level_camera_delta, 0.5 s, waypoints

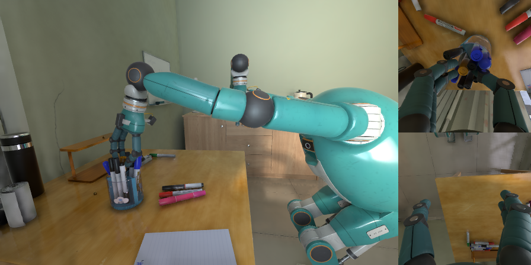R 174 120 777, 1 100 -1, -21 0 -98, 126, tips 0 -75 146, 12 74 147, -12 74 147. L -224 171 485, -33 94 4, 76 29 -58, 24, tips 0 21 146, 12 -20 147, -12 -20 147. Camera 303, -1 21 98, 100 5 0

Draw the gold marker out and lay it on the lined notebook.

L500500499500500500484t500490500i500508500m500508500
